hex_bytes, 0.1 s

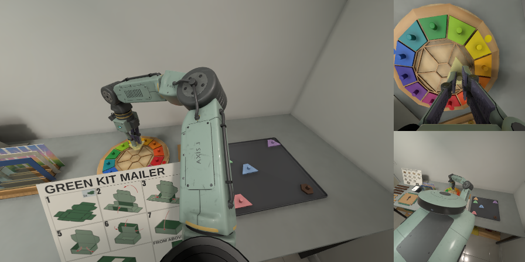R -292 461 474, 1 100 0, 30 0 95, 11. Base. Camera 1343, 0 64 77, 100 0 0

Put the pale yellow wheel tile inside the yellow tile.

8417FA8277FA7FF80FFF9800800800
